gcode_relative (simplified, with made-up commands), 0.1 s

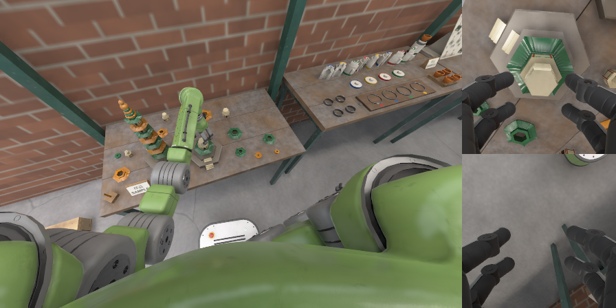R 167 -503 193, 0 0 -100, 58 81 0, 57, tips 18 -37 146, 18 36 147, -18 36 146, -18 -36 147. L 585 72 169, 0 0 -100, 73 68 0, 52, tips 19 34 146, 18 -34 146, -18 -34 146, -18 34 146. Base. Camera 96 -10 832, 48 -7 -87, -15 -99 0

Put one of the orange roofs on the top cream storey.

T1 G91 G1 X0.0 Y0.0 Z0.0 A0.0 B0.0 C0.0 S57.4
T2 G91 G1 X0.5 Y-0.5 Z0.3 A0.0 B0.0 C0.0 S52.7
T2 M100 (index) 0.0 -0.9 -0.3
T2 M100 (ring) 0.0 0.9 1.0
